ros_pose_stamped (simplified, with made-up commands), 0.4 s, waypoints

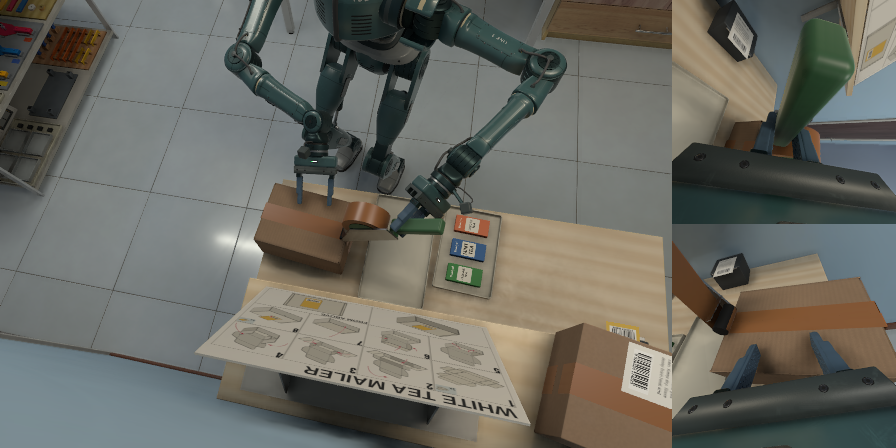R 567 166 129, 76 36 -55, 43 -90 0, 70. L 572 420 256, 90 -27 -33, 14 -54 83, 22. Base. Camera 923 539 1228, -28 -24 -93, -52 85 -7
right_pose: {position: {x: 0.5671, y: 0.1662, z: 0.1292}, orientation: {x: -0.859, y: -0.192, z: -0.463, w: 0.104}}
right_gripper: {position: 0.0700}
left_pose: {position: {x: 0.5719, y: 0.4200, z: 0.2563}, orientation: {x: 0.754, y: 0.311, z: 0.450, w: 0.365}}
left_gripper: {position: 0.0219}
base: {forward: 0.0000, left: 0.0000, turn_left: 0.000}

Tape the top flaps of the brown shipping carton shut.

right_pose: {position: {x: 0.5674, y: 0.1651, z: 0.1186}, orientation: {x: -0.865, y: -0.192, z: -0.453, w: 0.101}}
left_pose: {position: {x: 0.5690, y: 0.4415, z: 0.2418}, orientation: {x: 0.746, y: 0.321, z: 0.445, w: 0.377}}
left_gripper: {position: 0.0000}
